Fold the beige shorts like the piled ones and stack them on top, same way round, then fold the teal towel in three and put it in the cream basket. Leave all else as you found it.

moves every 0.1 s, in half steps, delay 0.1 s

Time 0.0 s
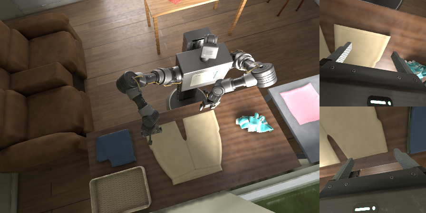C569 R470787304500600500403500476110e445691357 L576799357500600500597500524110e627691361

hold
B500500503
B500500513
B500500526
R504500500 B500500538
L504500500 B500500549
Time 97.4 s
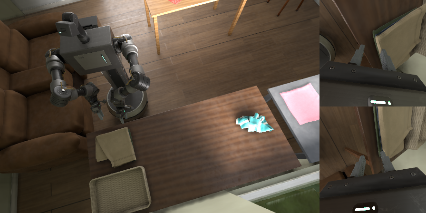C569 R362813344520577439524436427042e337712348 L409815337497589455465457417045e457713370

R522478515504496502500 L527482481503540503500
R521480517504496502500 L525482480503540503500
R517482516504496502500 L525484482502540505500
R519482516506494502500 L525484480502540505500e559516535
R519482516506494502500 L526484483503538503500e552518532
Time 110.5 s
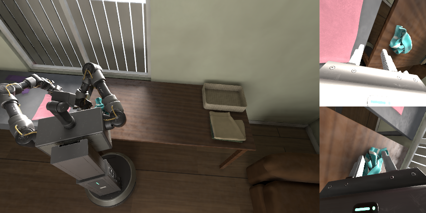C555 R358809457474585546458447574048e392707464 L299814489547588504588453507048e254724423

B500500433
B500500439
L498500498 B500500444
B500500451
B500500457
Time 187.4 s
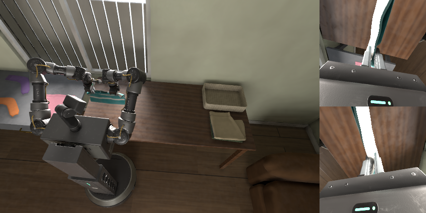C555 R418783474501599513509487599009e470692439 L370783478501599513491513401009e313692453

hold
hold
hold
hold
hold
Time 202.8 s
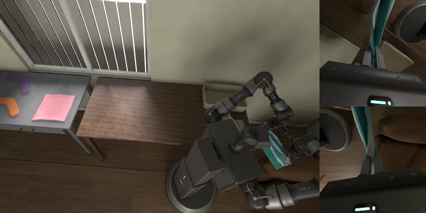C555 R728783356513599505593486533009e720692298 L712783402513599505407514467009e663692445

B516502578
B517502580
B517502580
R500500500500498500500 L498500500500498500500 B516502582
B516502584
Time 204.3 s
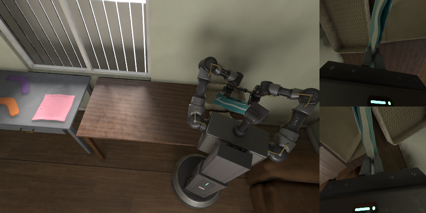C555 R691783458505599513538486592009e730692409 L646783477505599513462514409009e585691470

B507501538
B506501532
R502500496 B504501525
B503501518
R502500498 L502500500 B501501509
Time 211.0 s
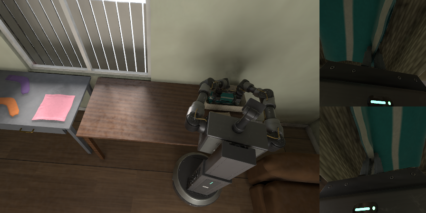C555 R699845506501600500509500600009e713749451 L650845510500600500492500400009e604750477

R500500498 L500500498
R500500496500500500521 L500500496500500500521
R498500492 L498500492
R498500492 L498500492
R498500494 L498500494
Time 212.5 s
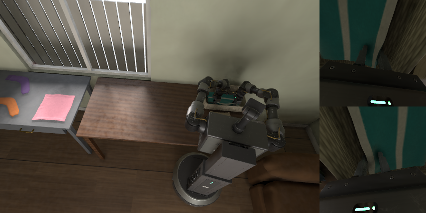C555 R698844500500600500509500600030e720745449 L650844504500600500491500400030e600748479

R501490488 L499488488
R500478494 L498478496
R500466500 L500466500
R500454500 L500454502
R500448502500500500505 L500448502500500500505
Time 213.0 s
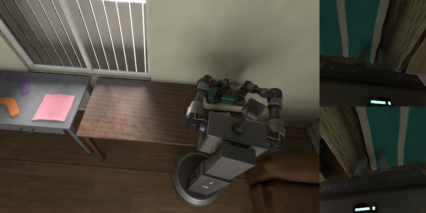C555 R698839497499600500509500600030e724740447 L649839501500600500491500400030e598743480

R500444506 L500444504
R500444508500500500510 L502444506500500500510
R499444510 L501444510
R501442514498500500503 L501442514500500500503
R501448514 L499448514
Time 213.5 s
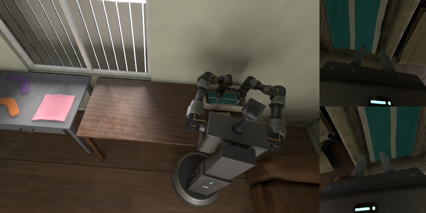C555 R698826499499600501509499600040e723733446 L650826503500600501491501400040e597735479

R501454512 L499454512
R501466510 L501466510
R502476506 L502476506
R500488504 L500488504
hold
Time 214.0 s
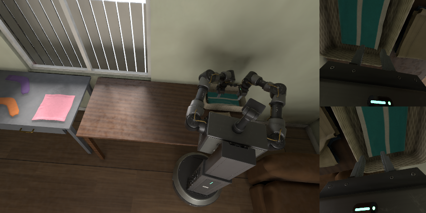C555 R698815502499600500509500600043e720727446 L650815506500600501491501400043e597728478

R500500500
hold
hold
R501490488502500500506 L494490492500500500506
R499476474502500500516 L487476483498500500517e478474501
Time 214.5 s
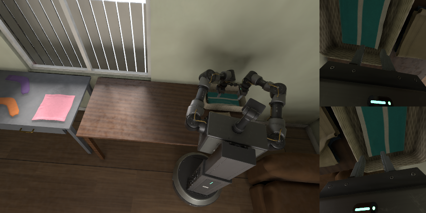C555 R698815502499600500509500600043e720727446 L650815506500600501491501400043e597728478

R498460454 L476462471e462460502
R495452440500500498515 L468452462500500500520e452452501
R496450432e542452466 L460450456e444450499
R496452430498498500510e538448462 L454452454500498500509e442448497
R496460426e538454462 L450460453498498500500e440454495
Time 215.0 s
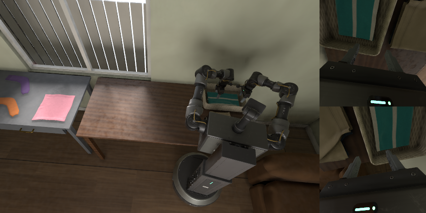C555 R698803486500600501508499600080e732715438 L641803496500600501491501400080e584716478

R496466426498500500507 L448464451498500500507
R498472426e534468464 L446470451
R498474426500500500507e526458461 L443474451498500500507e441460487
R496476426e524460461 L439476451e441458483
R494476422498500500507 L435476448498498500507
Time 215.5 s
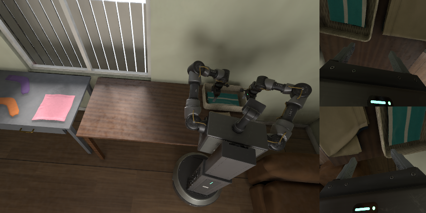C555 R697796469501600502508498600094e739707430 L628796485500600500492500400094e571708477

R496478422 L431478448
R496484424498498500506 L429482448500500502506
R496488428 L429488450
R498492432 L432490452498500500503
R499494446 L446494463
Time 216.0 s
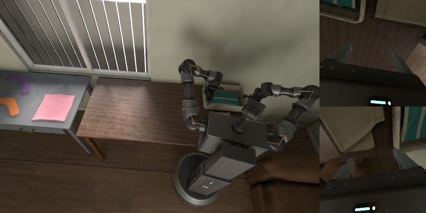C555 R696791448501600501507499600107e747701420 L609791470501600500492500400110e550702472

R498498464 L461498474
R499500484e502494492 L483500489
Re500494496 L494500498
L500500500500500502500
hold
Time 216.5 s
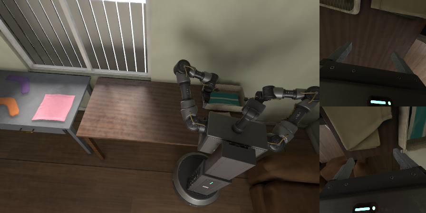C555 R696791443501600501507499600107e748700418 L603791467501600500492500400110e545702471

R500500498
L500500500
hold
hold
hold
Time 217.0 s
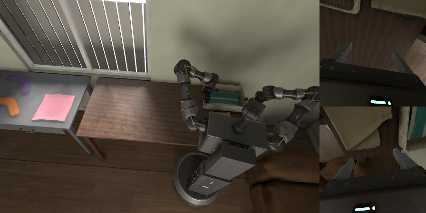C555 R696791443501600501507499600107e748700418 L603791467500600500492500400110e545701471

hold
hold
hold
hold
hold
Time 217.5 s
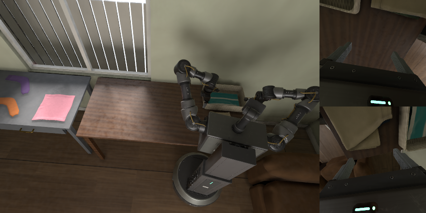C555 R696791443501600501507499600107e748700418 L603791467500600500492500400110e545701471

done
